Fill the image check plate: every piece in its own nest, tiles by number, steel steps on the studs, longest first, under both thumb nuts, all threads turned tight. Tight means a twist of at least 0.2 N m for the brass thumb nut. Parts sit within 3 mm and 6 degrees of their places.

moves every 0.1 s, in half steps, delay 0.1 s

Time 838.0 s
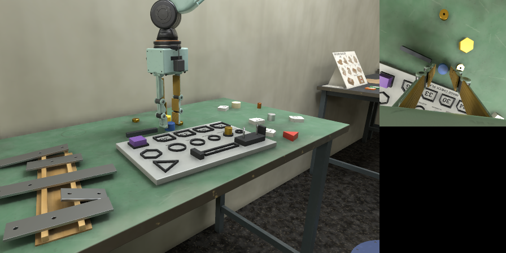C518 R485568470500600500566500575050e583420455

hold
hold
hold
R500500500500500500473
hold
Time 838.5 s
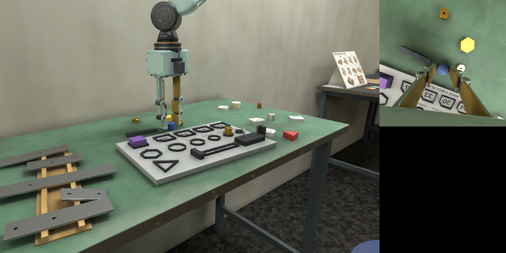C518 R485569470500600500566500575050e583420455

hold
hold
hold
hold
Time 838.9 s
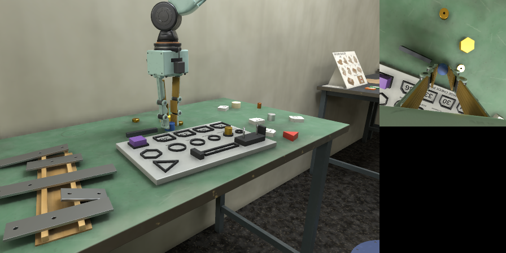C518 R485569470500600500566500575034e583420455

hold
R500498500
R502488498
R503470493
R512456477
R524452457
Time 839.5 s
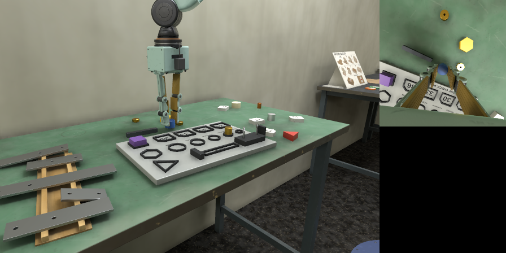C518 R486564469500600500566500575034e584418454

R536462432
R546476410
R554490396
R559496389
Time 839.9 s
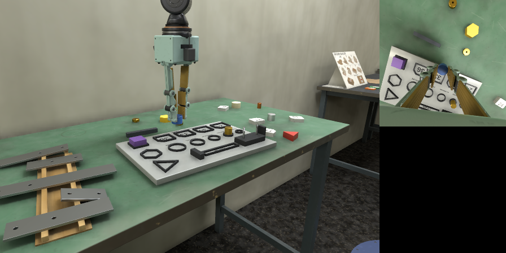C518 R494558453499600501566500575034e591407446

R556496396
R550498407
R539502427
R526504452
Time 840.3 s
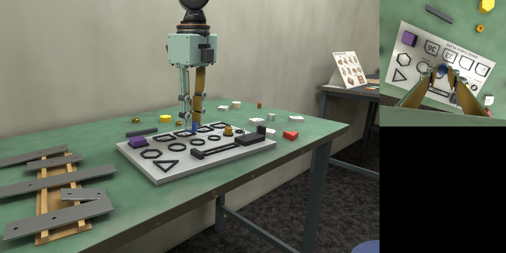C518 R506557432499600502566500575034e597399433

R513508473
R504514489
R501518496
hold
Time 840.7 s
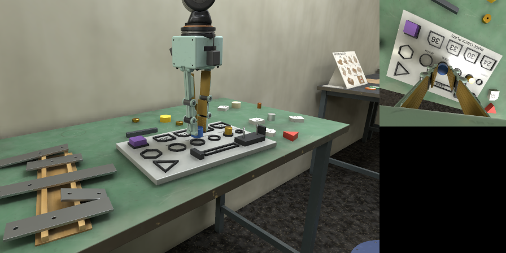C518 R508559427500600501566499575034e598398430

R500504500
hold
hold
hold
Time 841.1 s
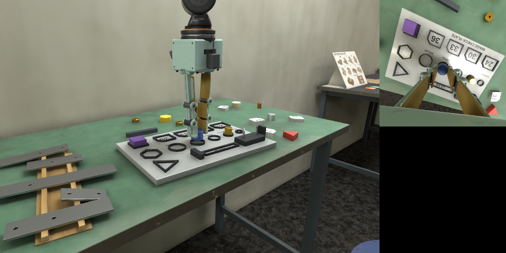C518 R508561426500600500566500575034e597399430

R500502500
R502504500
R502506500
R502508500
R500510500
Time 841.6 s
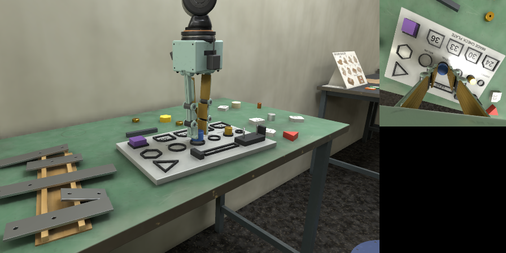C518 R509562426500600500566500575034e597399430

R500510500
R500508500
R500508500
hold
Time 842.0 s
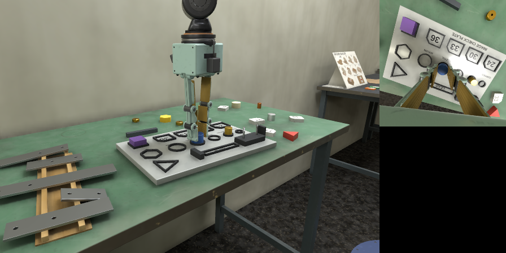C518 R509563426500600500566500575034e596400429

R500502500
R500500500
hold
hold
R500500500500500500514
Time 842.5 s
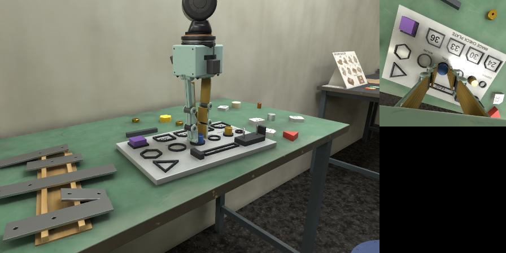C518 R509564426500600500566500575034e596400430

hold
hold
hold
R500498500
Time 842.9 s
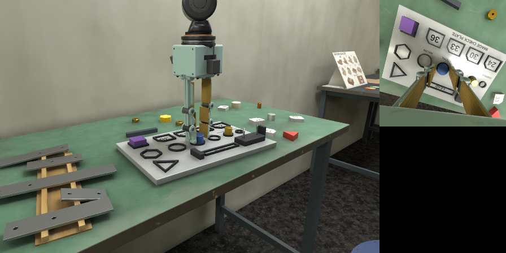C518 R509564426500600500566500575049e596400430

R500490500
R502480502
R508466511
R515458526
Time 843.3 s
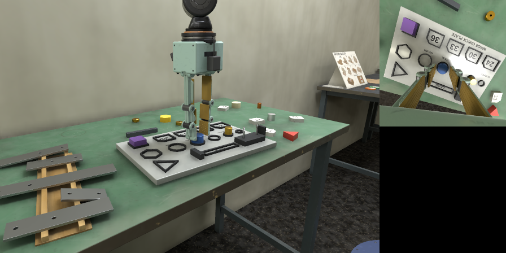C518 R509561427500600500566500576049e597399430

R530464551
R545480575
R559492595
R567496606
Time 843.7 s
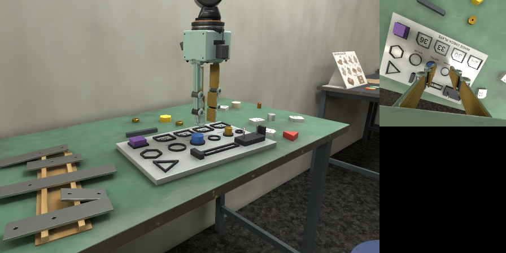C518 R517555439499600500566500576049e603392435

R570498611
R570498613
R572500613
R572500613
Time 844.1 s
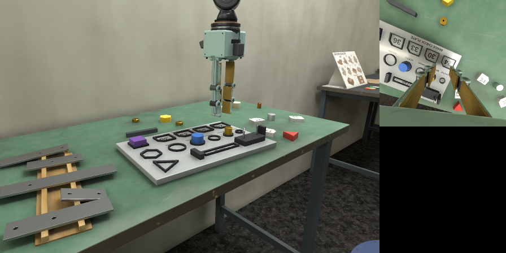C518 R531555463499600499566502576049e612385449

R570500615
R570500615
R570500613
R572498613
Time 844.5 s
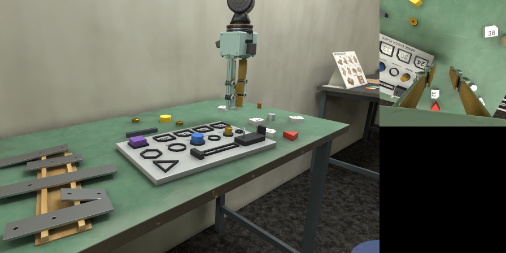C518 R547555487499600499565502576049e620381463

R570500615
R570502615
R570500615
R570500613
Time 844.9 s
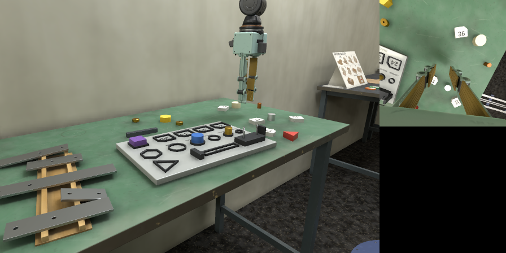C518 R562555511499600498565502576049e628378478

R570500613
R570500613
R565500606
R554500592
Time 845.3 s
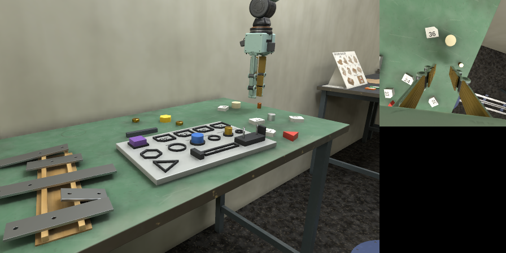C518 R577555535499600498566502576049e637378492

R539506566
R524510540
R512518520
R504522509
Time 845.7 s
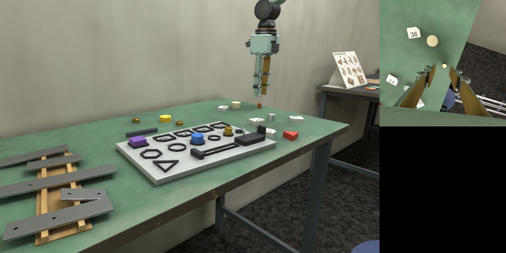C518 R585556548499600499566501575049e642379500

R501520504
R500510502
R500502500
hold
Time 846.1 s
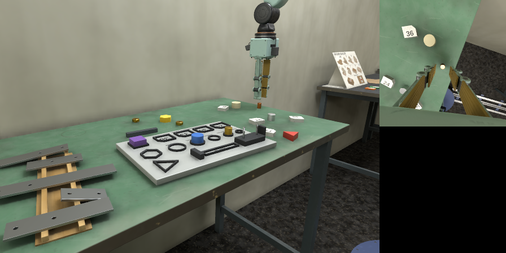C518 R585559549500600500566500575049e640381502

hold
hold
R500506500500500500484
R498514500
R498528500
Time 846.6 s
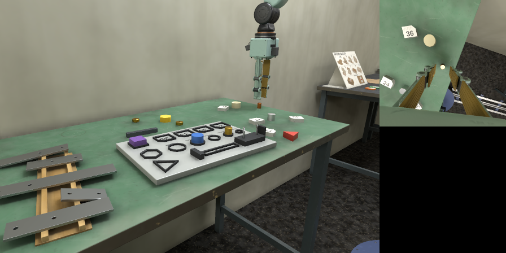C518 R585560549500600500566500576049e640381502

R498538500
R500536500
R500526500
R500512500
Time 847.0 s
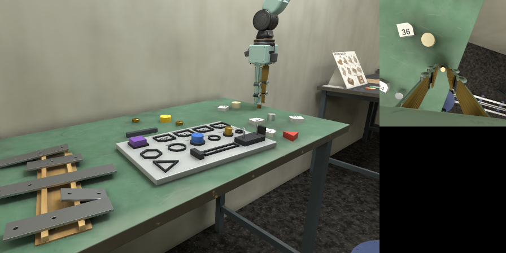C518 R585567549501600500566500576033e636385505

R500508500
hold
hold
hold
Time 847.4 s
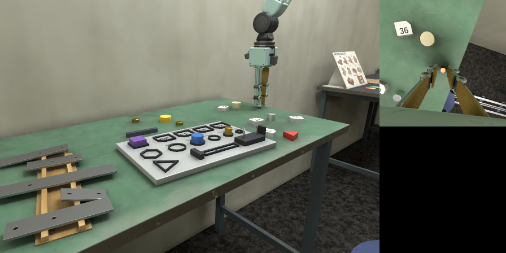C518 R585569548500600500566500576033e635386506

R500500500500502500475
hold
R500500500500500500500
hold
